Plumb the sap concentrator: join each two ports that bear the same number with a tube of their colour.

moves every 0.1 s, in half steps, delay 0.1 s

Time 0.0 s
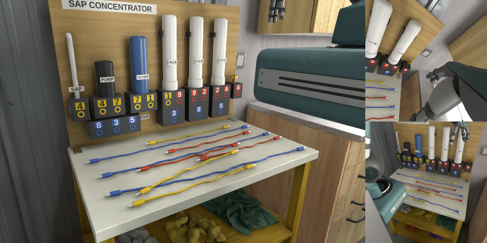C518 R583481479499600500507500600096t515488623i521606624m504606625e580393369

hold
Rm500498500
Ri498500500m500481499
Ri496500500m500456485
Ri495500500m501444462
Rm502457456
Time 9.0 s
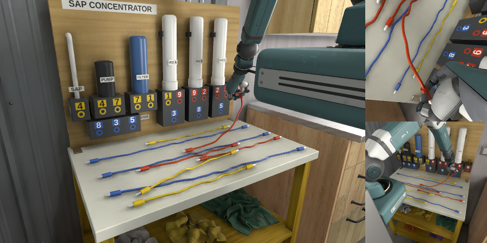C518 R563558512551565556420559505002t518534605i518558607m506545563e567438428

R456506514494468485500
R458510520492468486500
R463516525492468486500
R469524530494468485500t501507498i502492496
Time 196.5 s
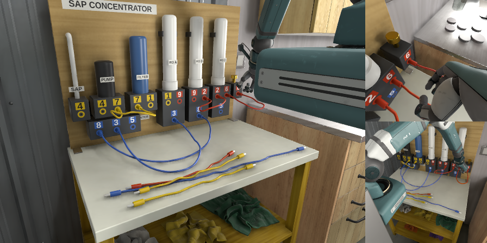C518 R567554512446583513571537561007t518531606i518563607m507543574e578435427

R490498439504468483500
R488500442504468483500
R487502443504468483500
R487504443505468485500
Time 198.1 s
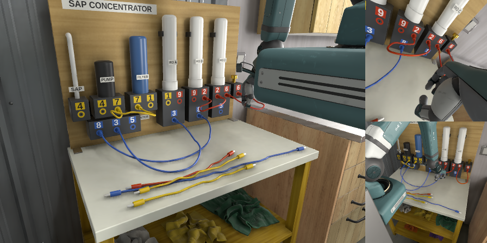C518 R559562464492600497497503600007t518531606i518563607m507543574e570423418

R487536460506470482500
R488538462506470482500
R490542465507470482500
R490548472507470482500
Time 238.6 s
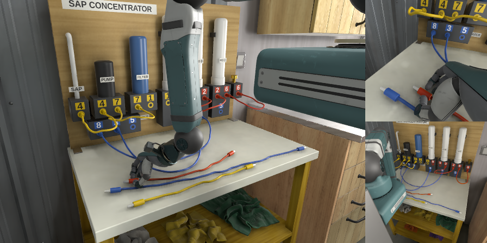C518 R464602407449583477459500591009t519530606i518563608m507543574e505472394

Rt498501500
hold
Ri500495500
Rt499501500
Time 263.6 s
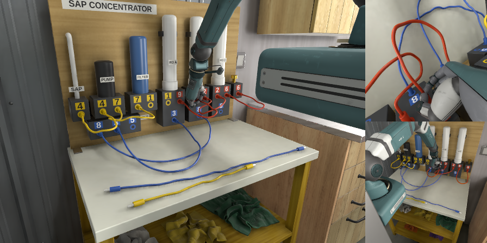C518 R518565509530567568438567460000t519535605i519552606m506543571e546452427

R481494536m500500497
R488494529m500500497
R493496518m500500497
R499498509m500500497
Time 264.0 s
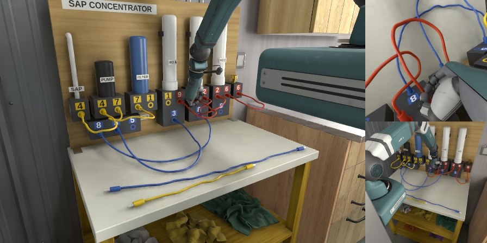C518 R518565509529567568438568460000t519535605i519551606m506544568e545452427

R503498501m500500497
R506498498t500509496m500500497
R506500498
Rt500510495m500501498
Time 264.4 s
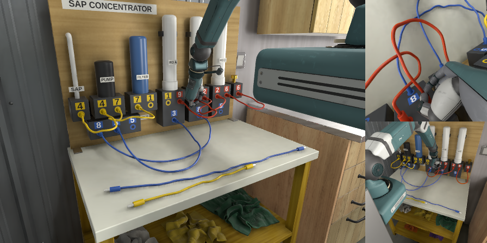C518 R518565509529567569438568461000t519535606i519552607m507544564e546450426

Ri502490494
hold
hold
R502500499t500507497i501495497m500500502
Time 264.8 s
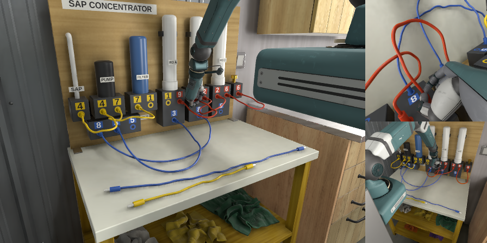C518 R519565509529567568438568461000t519535606i519552607m506545563e546450426

R501498497t499500499i499504499m500499507
R500494494t499496500i498511500m500499508
R497488488t499494501i498511500m500500506
R496476476500498500500i499509501m500501504
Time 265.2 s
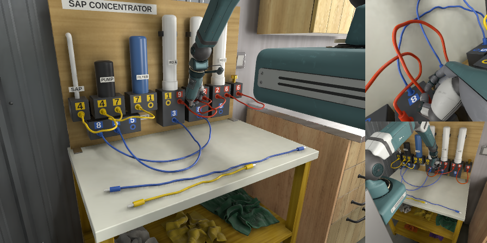C518 R519563507529567568438568461004t518533606i518560607m507544571e546448426

R501466461501500502500i500503500m500500502
R519458448502510506500t500499500m500500502
R542458441505522511500t500500499i500499500m500500502
R564472447505530513500m500500502
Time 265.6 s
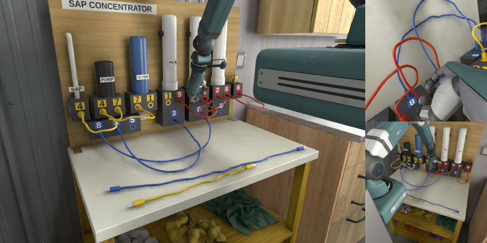C518 R524554495532566567430565470008t518530606i518563608m507544573e548434420

R575488457505532513500
R580496468505534511500
R582500472505534511500
R582502474505534513500
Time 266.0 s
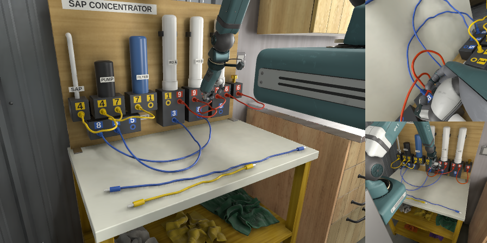C518 R539554489541567562420559488008t518530606i518563608m507544574e556426417

R580504475505534513500
R579504477505534511500
R578504478505532511500
R578504480507532512500
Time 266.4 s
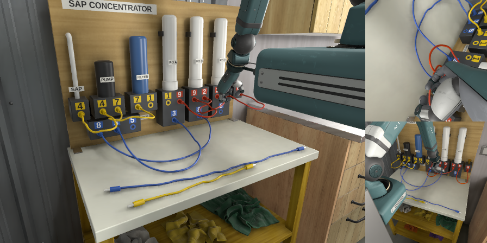C518 R558555483550569552415551514008t518530606i518563608m507544574e564423417

R578506480507534512500
R577508481507534512500
R577508481507532512500
R577508481507532510500
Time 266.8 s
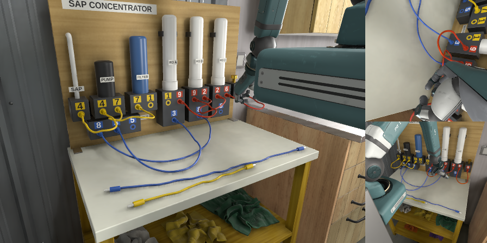C518 R572556478555571544417543535008t518530606i518563608m507544574e572422417

R574510480507534512500
R574514480507534512500
R575516481509532511500
R574518480509532511500
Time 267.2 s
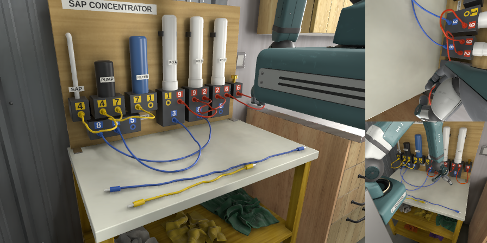C518 R588559474558574534425533557008t518530606i518563608m507544574e580423419

R572520480509532511500
R569526479509532511500
R568534480509532511500
R565544483511532511500
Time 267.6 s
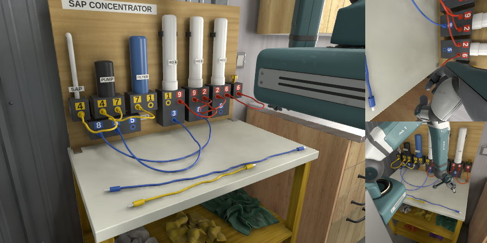C518 R604566469558578524441520578008t518530606i518563608m507544574e589429422

R561554485514532512500
R554568484514530512500
R546576485514528513500
R537572489514524512500
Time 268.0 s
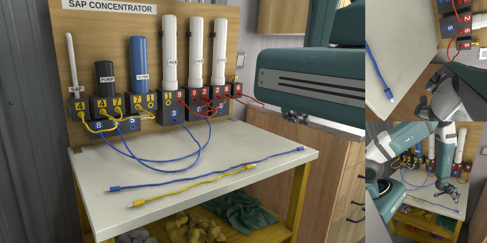C518 R614579466556581519456509590008t518530606i518563608m507544574e599444428

R527560493511520511500
R519542494508514508500
R511528495506508504500
R505514496
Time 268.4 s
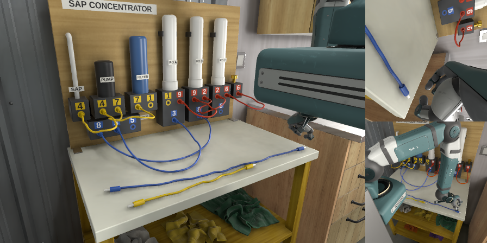C518 R618589465553583518467501594008t518530606i518563608m507544574e604455431

hold
R500500500500500500500
hold
R500502500
R498510501
R496522502
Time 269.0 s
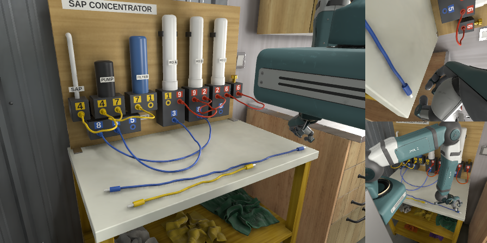C518 R618591464553583518467500594008t518530606i518563608m507544574e604457432

R496532502
R496538500
R496536500500498500500
R496532500
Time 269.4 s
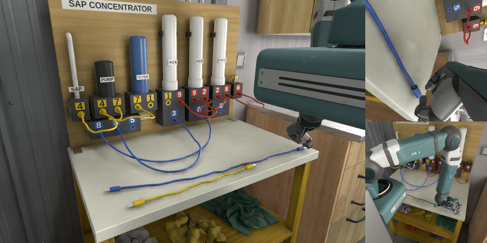C518 R617599465553583519466500594008t518530606i518563608m507544574e604464433

R497524499
R498514501
R498506501
hold
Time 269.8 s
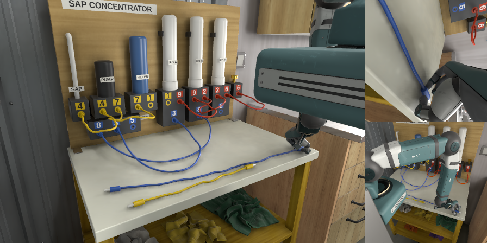C518 R617602465553583519466500594008t518530606i518563608m507544574e604468434

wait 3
Rt500504500i500495500
hold
Rt500504500
Rt500500501
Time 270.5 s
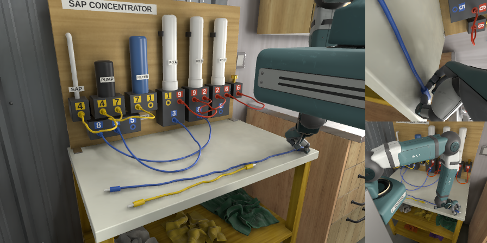C518 R617602465553583519466500594004t518533606i518559608m507544574e604468434

Rt500504498i501495497m500500499
R500498500t501510494i502489493m500500497
R497486503499498498500t502513492i503487492
R492472508498494496500t501508496i502491495m500500497
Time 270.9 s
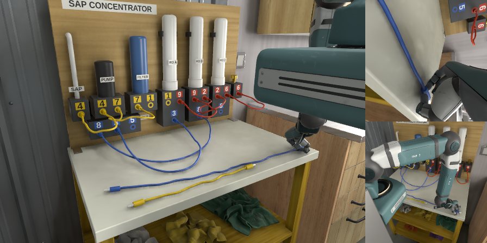C518 R617600465553583519465500594002t518534605i519559607m507544572e603466434

R487466510494488492500t501506498i501492497m500500497
R482464514490480487500m500500497
R473470518489476485500m500500497
R464478524489472485500m500500497
